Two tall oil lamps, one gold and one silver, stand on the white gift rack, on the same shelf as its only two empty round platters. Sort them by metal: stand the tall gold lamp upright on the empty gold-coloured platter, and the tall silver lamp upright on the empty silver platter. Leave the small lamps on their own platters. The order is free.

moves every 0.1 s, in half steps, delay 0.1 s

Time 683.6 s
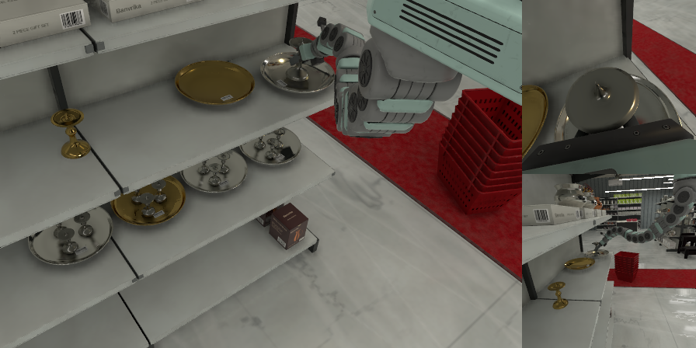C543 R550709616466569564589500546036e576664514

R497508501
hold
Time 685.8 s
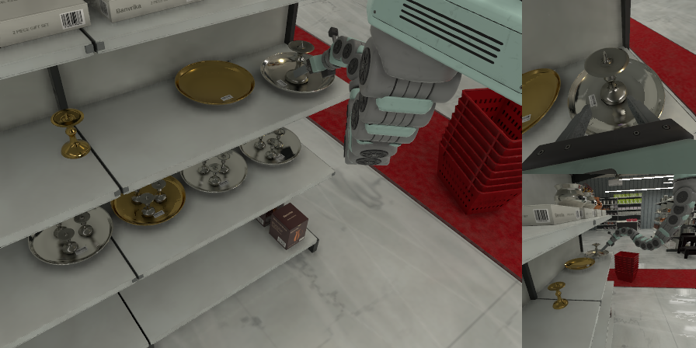C543 R555704591464568564587500549077e585676494

R415500437497482501500e473516469
R402502438497482501500e465514474
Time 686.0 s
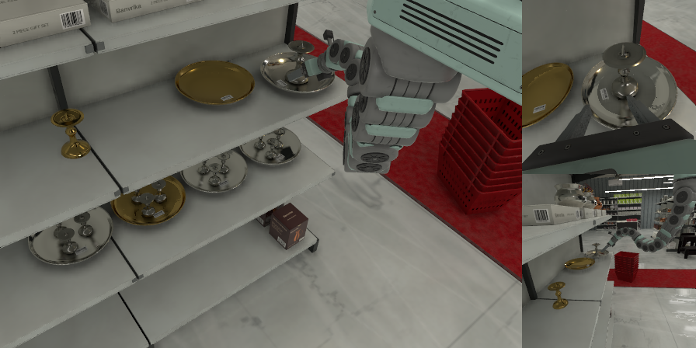C543 R546704584461569561584500554077e582678490

R398500440500480500500e459514475
R397506437500480500500e456514475
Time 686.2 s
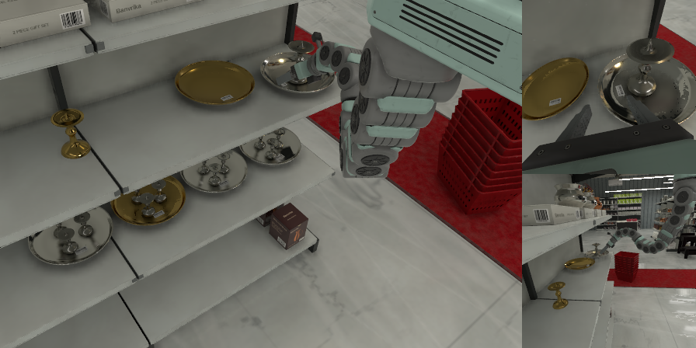C543 R535704578457569558580500560077e577679487

R399504439499480502500
R400500441499480502500
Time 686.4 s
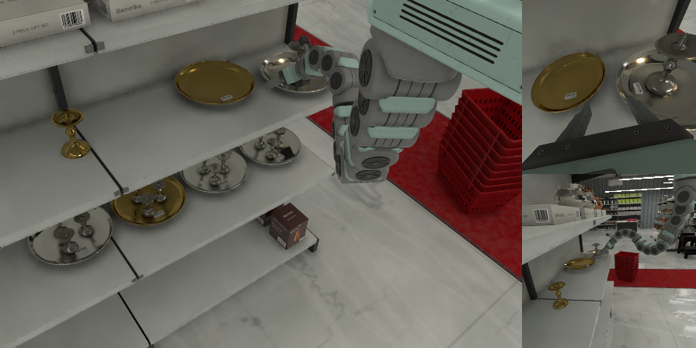C543 R524704571453569555576500565077e572681485

R401504440499480502500
R401504440500480500500
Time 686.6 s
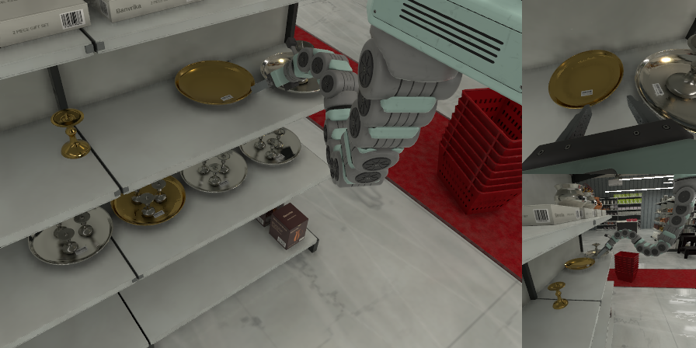C543 R514704565449569552571500570077e567682482

R401502440500480500500e456506482
R402500441500480500500e459504486
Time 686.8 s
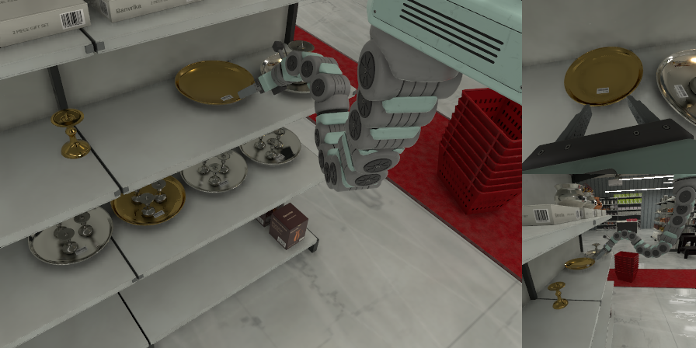C543 R503705559445569548566500575077e562683480

R402502441500480500500e454504486
R399500439499480502500e450502485
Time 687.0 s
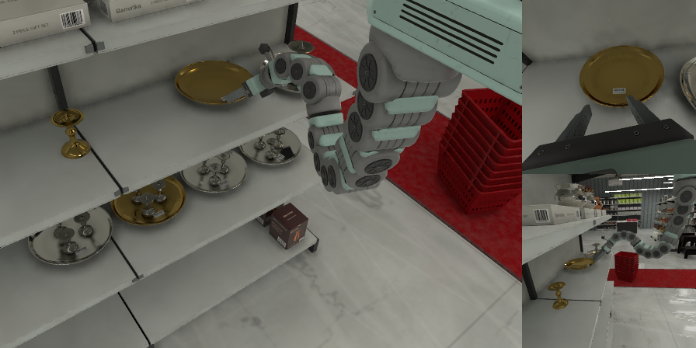C543 R493705552442569544560499580077e557683478

R402502438499480502500e450500485
R404502439500480500500e450500485
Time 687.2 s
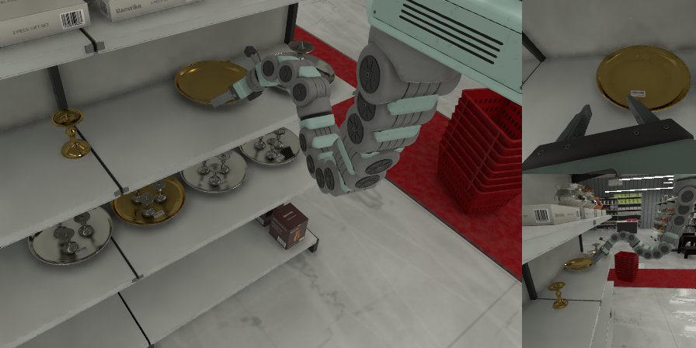C543 R482705546439569539554500584077e551683476

R404504439500480500500e449500487
R402502438500480500500e446498487
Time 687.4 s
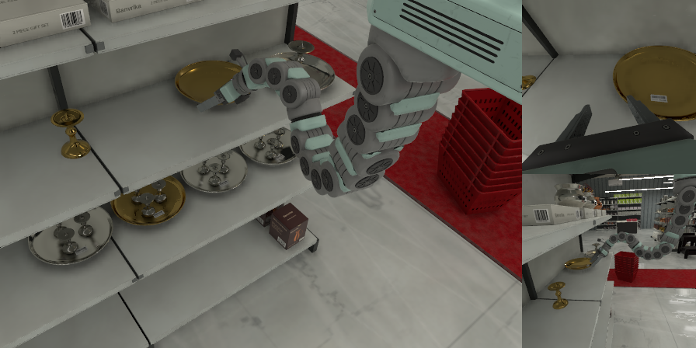C543 R472706539436569535548500588077e546683475

R402500438499480502500e446496487
R402500438499480502500e443496488
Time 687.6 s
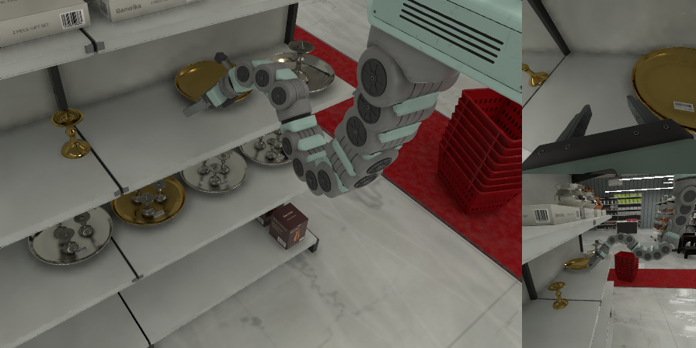C543 R461706532434569530541500591077e540683473

R404500439500480500500e443494488
R404502439500480500500e443492488
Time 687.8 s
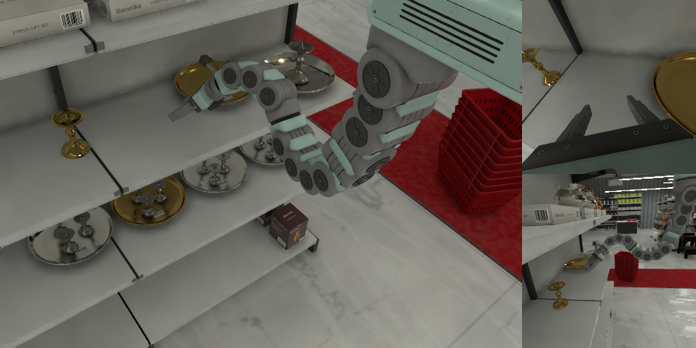C543 R451706526432569525534500594077e534682472

R404502439500480500500e441492487
R405504437500480500500e440492486
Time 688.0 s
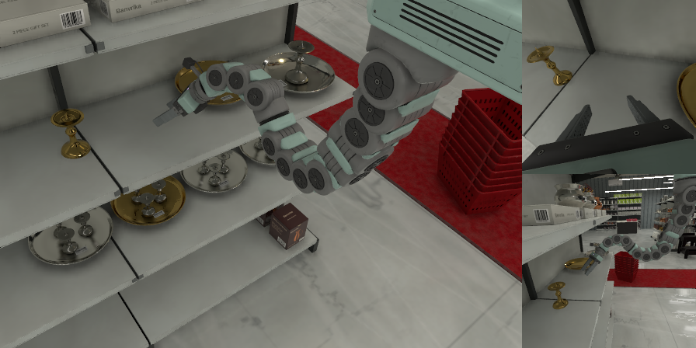C543 R440706519430569520527500596077e527681471

R405500437502482501500e439488487
R404500439500482500500
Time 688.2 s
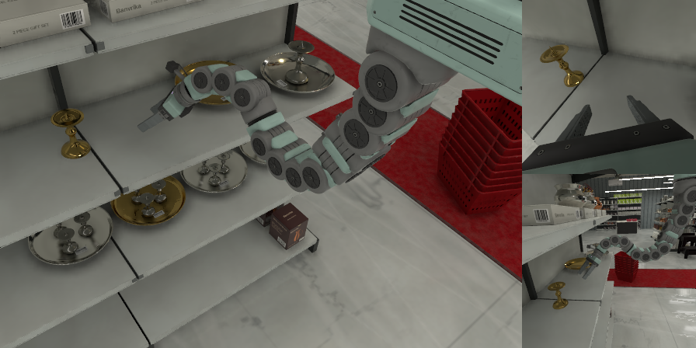C543 R430706513429569515521500598077e520680470

R406502439500482500500
R410502444499482502500
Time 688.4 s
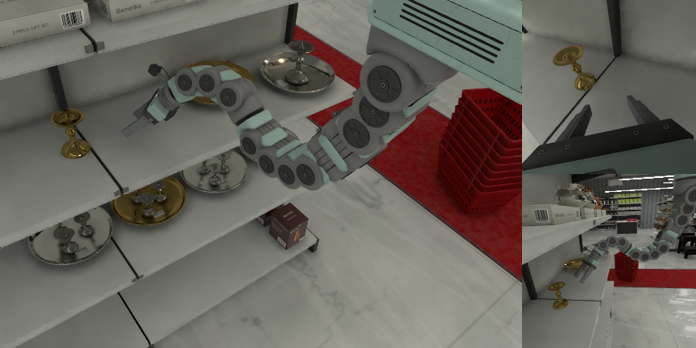C543 R420706506428569510514500599077e513678468

R423502450499486502500
R438500460502488501500
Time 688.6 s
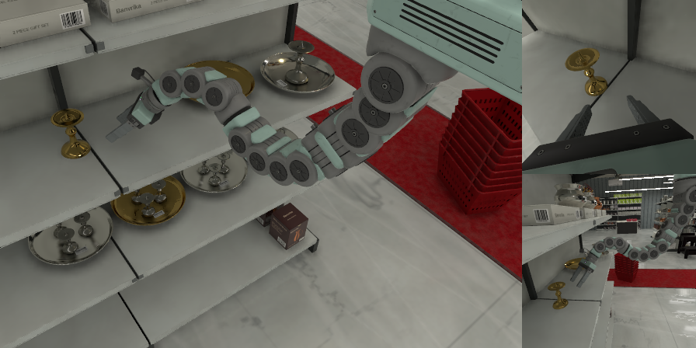C543 R411706501427568506508500600077e507676467

R458504469500490500500
R469498481
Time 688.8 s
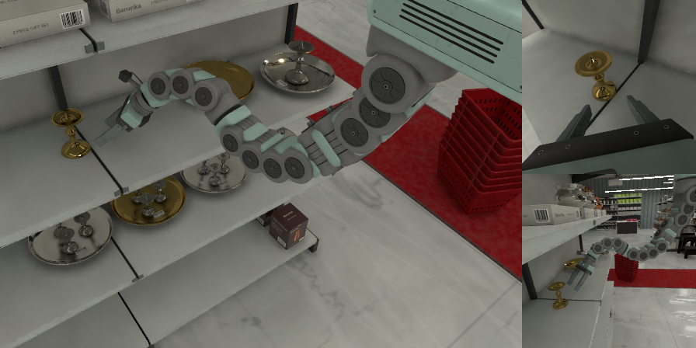C543 R406707497427569503504500600077e503675466

R483498493500498500500
hold
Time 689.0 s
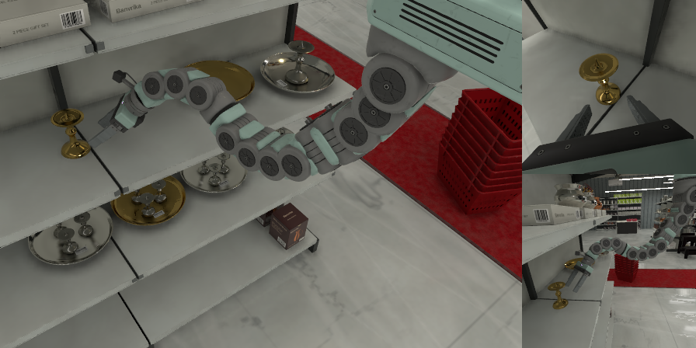C543 R403707496427569502503500600077e501674466

hold
hold
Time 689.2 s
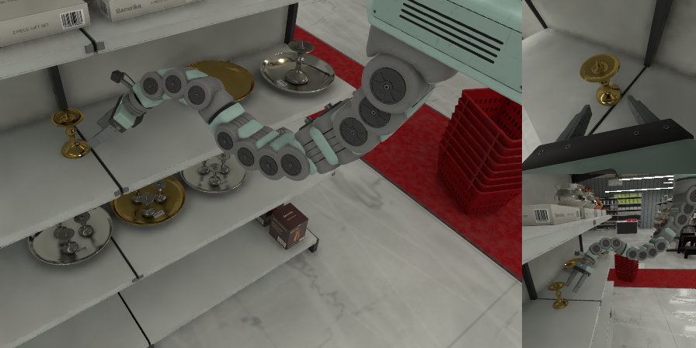C543 R404707496427569502503500600077e501674466

hold
hold
R484504499
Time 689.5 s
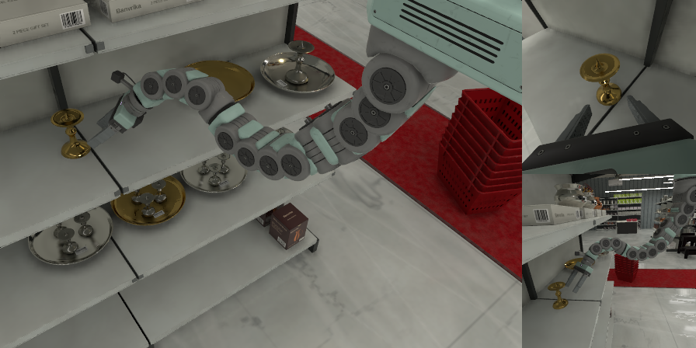C543 R404707496427569502503500600077e501674466

R466510501
R446514502
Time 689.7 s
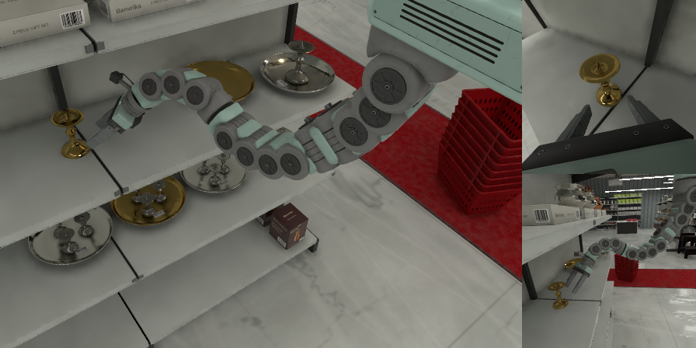C543 R400708496427569502503500600077e499673466

R436516502
R436512502
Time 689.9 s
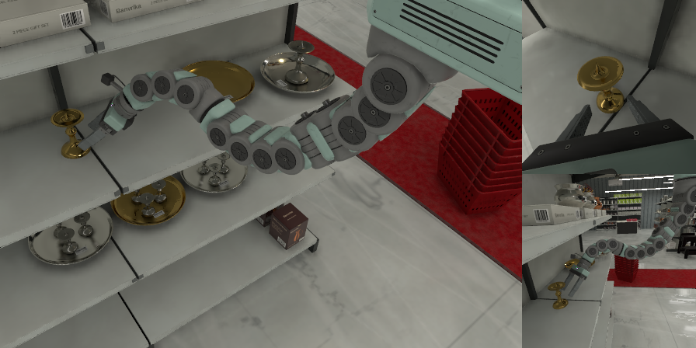C543 R393710496427569502503500600077e494670467

R447514503
R462510503
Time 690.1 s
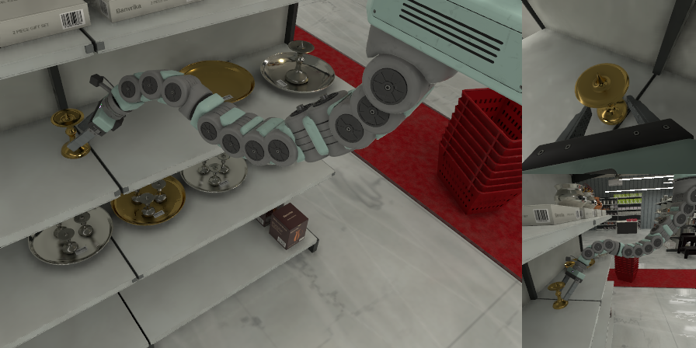C543 R387712496427569502503501600077e489667468

R474506502
R487502501
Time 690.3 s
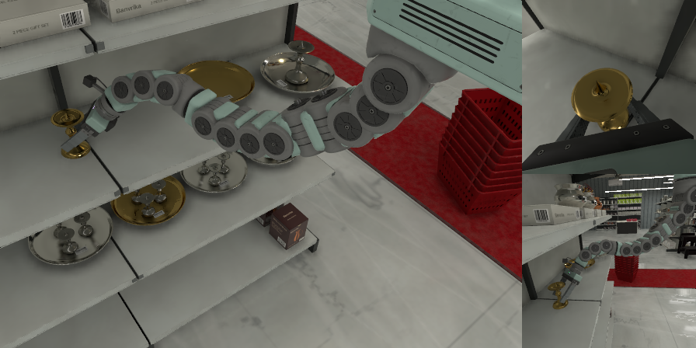C543 R384713496427569502503500600077e487665469

R494498501
hold
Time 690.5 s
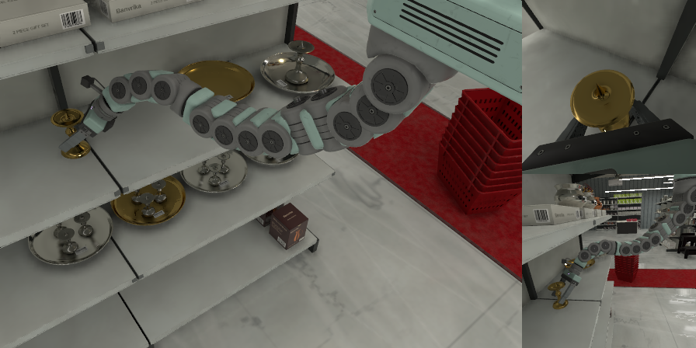C543 R383712497427569502503500600077e486664469

hold
hold
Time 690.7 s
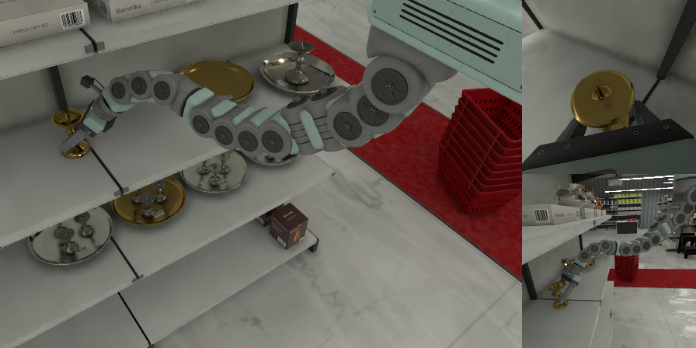C543 R384712496427569502503500600077e486664469

R500500500500500500460
R500500500500500500460
R500500500500500500460
hold
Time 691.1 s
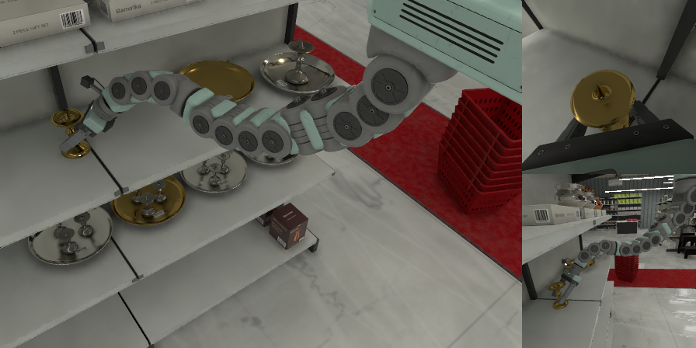C543 R384712496427569502503500600067e486664469

R500500500500500500460
R500500500500500500460
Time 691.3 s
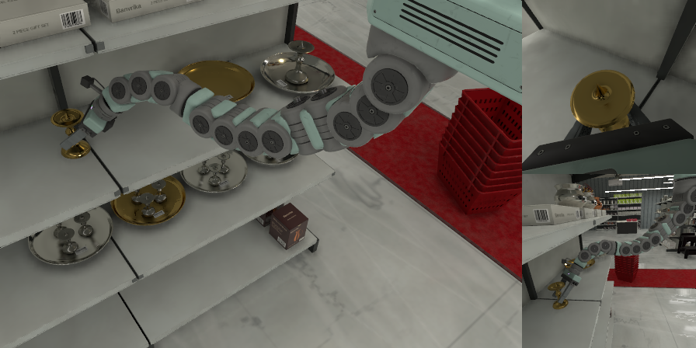C543 R384712496427569502503500600049e486664468

R500500500500500500460
R500500500500500500460
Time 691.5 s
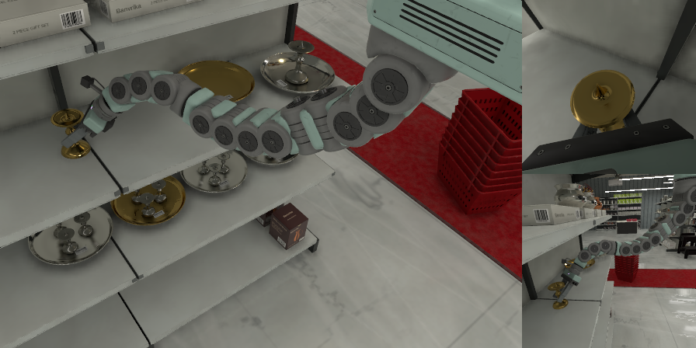C543 R384712496427569502503500600037e486664468

hold
hold
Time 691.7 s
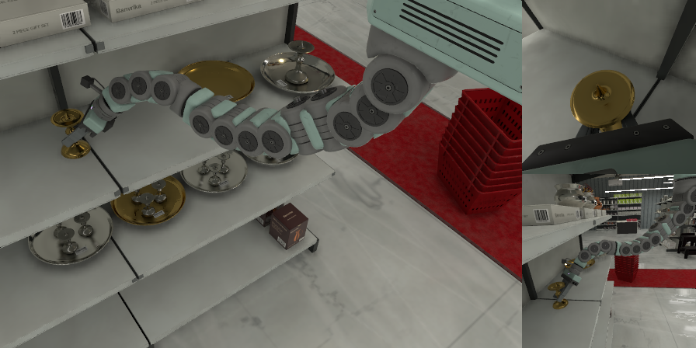C543 R384712496427569502503500600033e486664468

R500496500
R500482500
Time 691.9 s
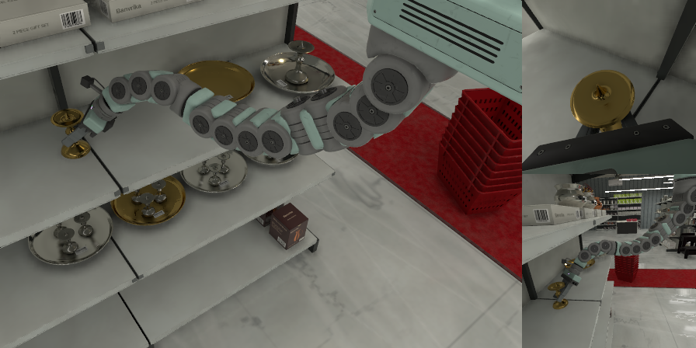C543 R384712496427569502503500600033e486664468

R499464502
R497446501
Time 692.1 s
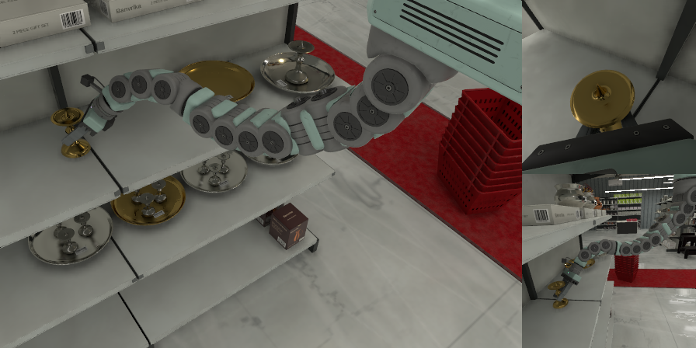C543 R384709496427569502503500600033e486663469

R499438502
R499450502
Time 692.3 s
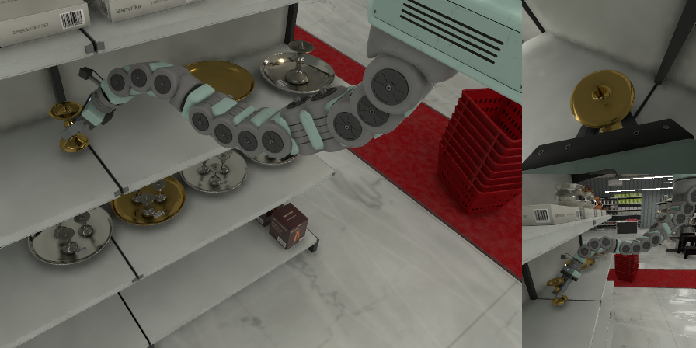C543 R384703496427569502503500600033e486661469

R500468500
R500482500
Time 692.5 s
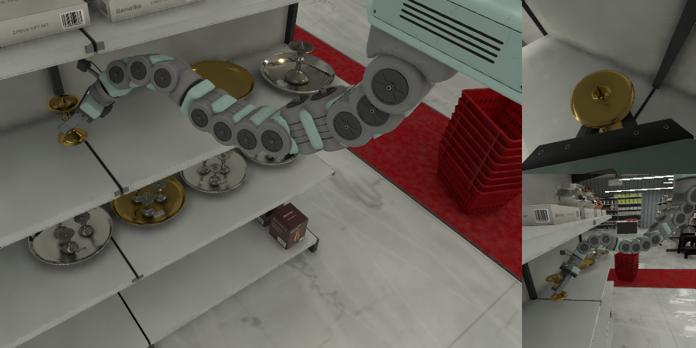C543 R384699496428569502503500600033e485659469

hold
hold
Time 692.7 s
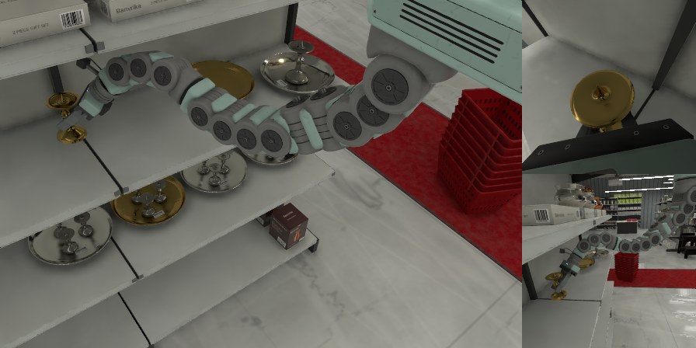C543 R384699496427569502503500600033e485659469

hold
R511498515500502500500
R529498532500506500500
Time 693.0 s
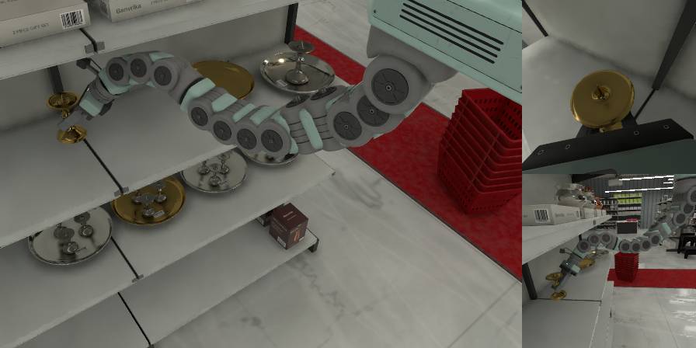C543 R384699496427569502503500600033e486659469

R552498555500510500500
R568500568500514500500
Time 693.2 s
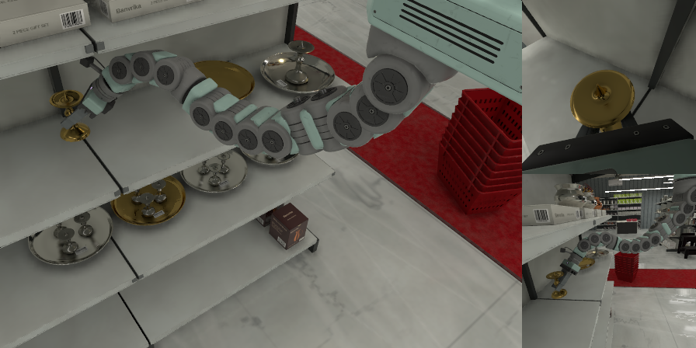C543 R388698501427569504506500600033e489661471

R579500580500516500500
R581502584500518500500
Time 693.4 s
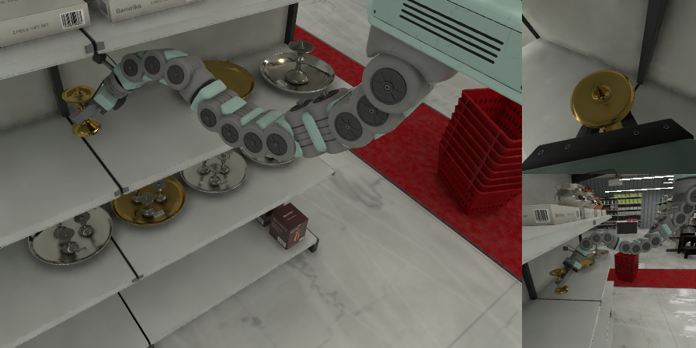C543 R396698509428569509512500599033e495664474

R582500585500518500500e559516538
R581496584500516500500
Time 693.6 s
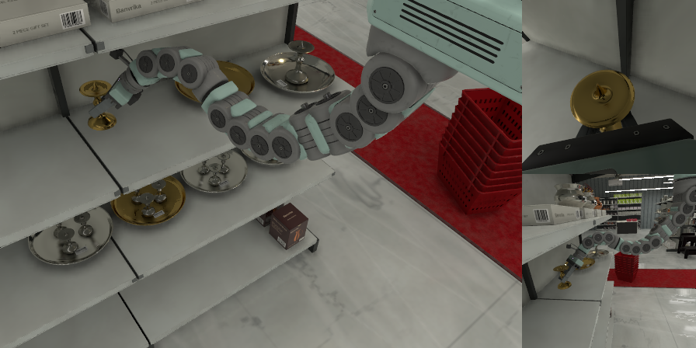C543 R405699518428569513518500598033e501666478

R582500585500516500500
R582502585500518500500
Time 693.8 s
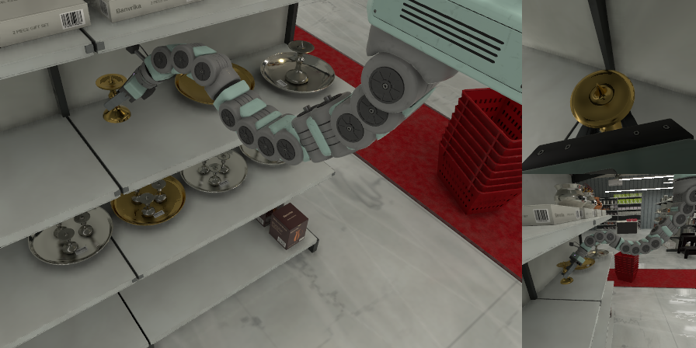C543 R413698527429569518524500597033e507667482

R582500582500518500500
R581498584500518500500
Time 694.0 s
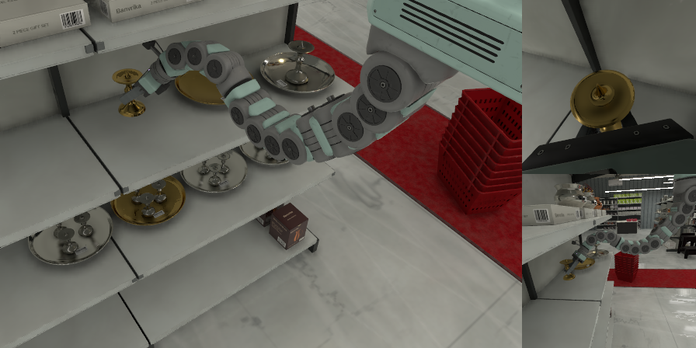C543 R422699535431569522530500595033e513668485

R582498585500518500500
R582498585500518500500
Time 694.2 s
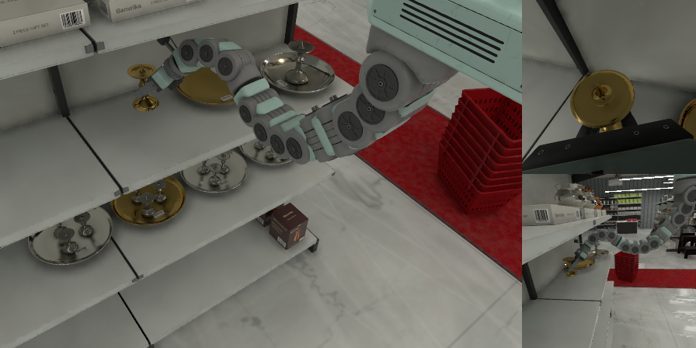C543 R431699544432569526537500593033e518668489

R582498585500518500500
R582498585500518500500
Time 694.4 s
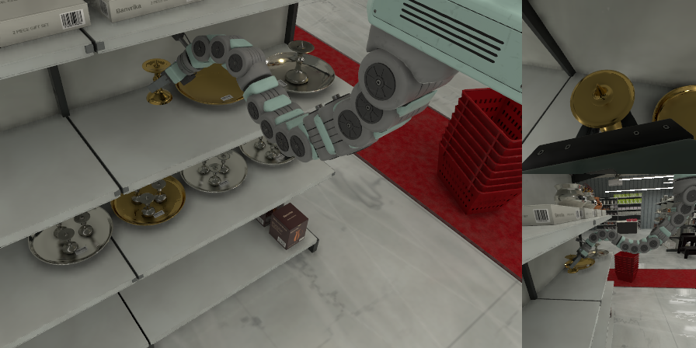C543 R440699553434569531543500590033e523668492

R583496584500518500500
R583498584501518498500
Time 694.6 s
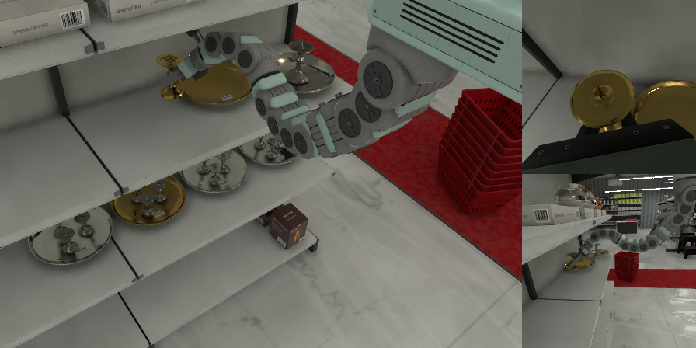C543 R449699562436569535548501587033e528667496

R583498584501518498500
R583500581500516500500
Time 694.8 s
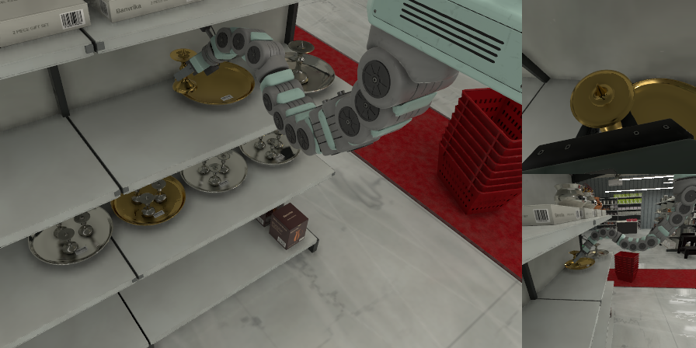C543 R458698571439569539554500584033e532665500

R577502575500516500500
R567504565502514501500
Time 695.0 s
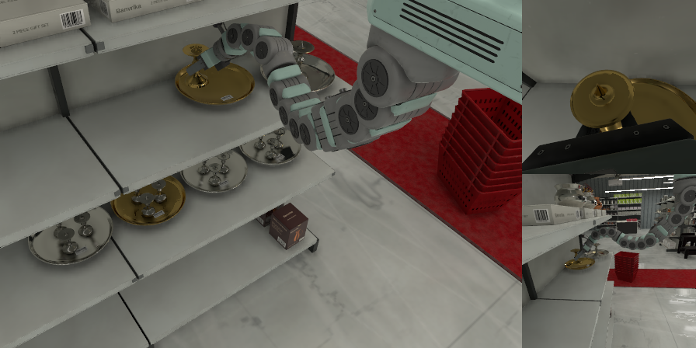C543 R467699580441569542559501581033e537664504

R548514550503510499500
R532534531501508498500
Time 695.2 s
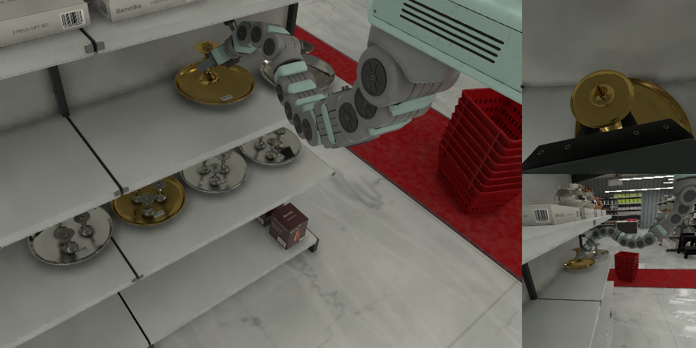C543 R473699586443569545563500578033e539664506

R515548513500504500500
R505552503
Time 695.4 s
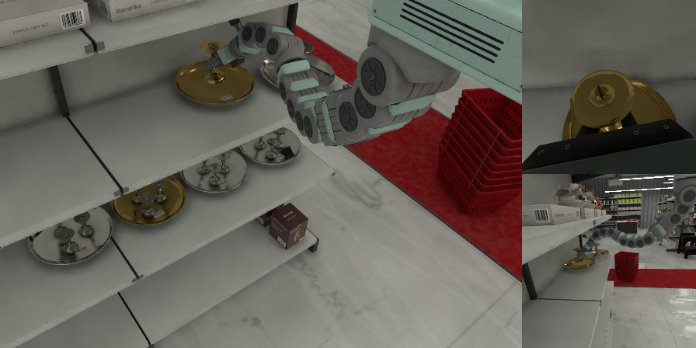C543 R476704589445569547564500577033e540666506

R500540500
R497526498
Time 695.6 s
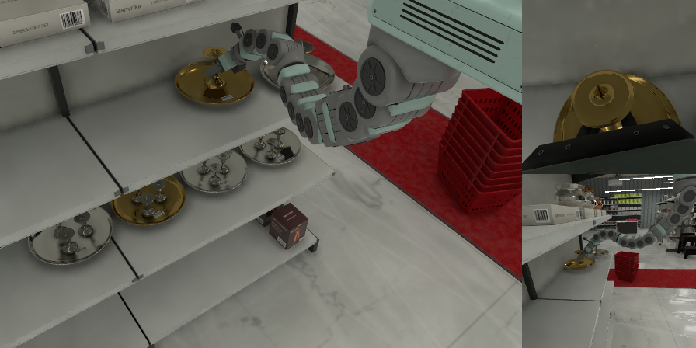C543 R476709590444569547564500576033e540668505

hold
hold
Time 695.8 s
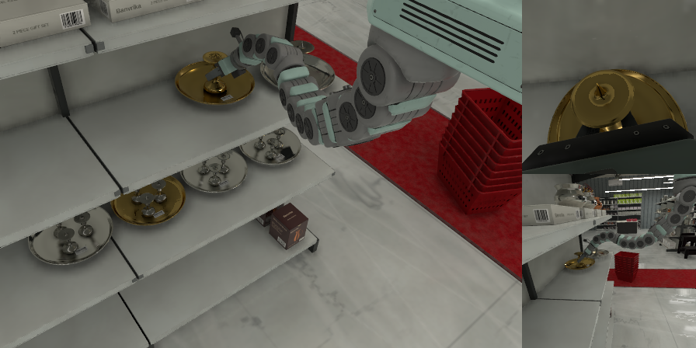C543 R476711589444569547564500577033e540668505

R498500499
hold
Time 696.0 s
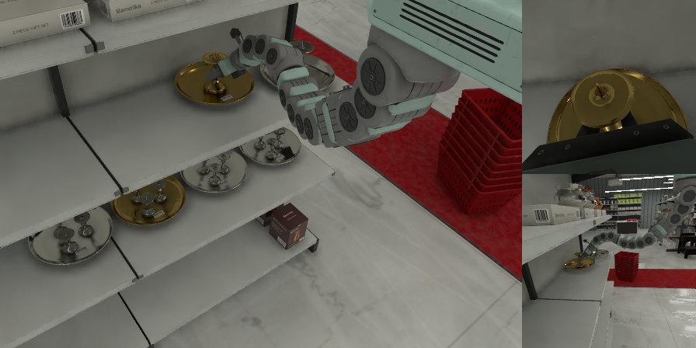C543 R476711589444569547564500576033e540668505

R498502499500500500540
R498502499500500500540
R498502499500500500540
R498502499500500500540
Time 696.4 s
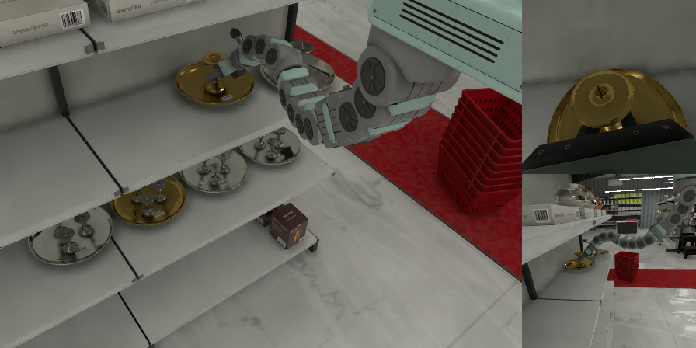C543 R476711589444569547564500576034e540669505

R500502500500500500540
R502500501500500500534
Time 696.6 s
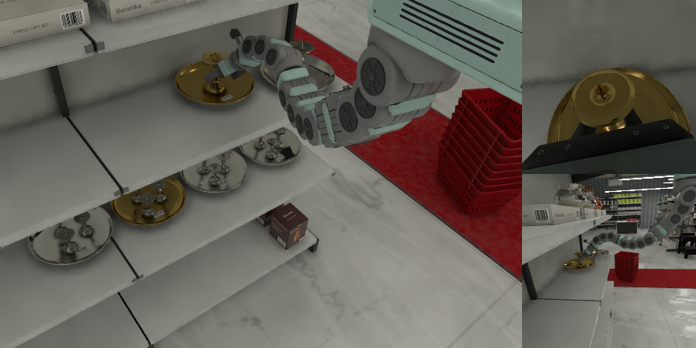C543 R476712589444569547564500577052e540669505

hold
hold
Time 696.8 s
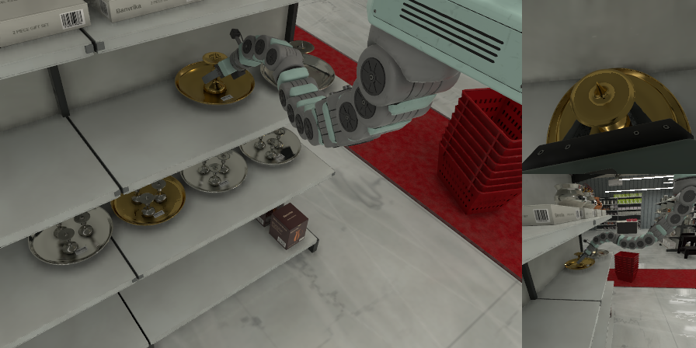C543 R476712589444569547564500577070e540669505

hold
hold
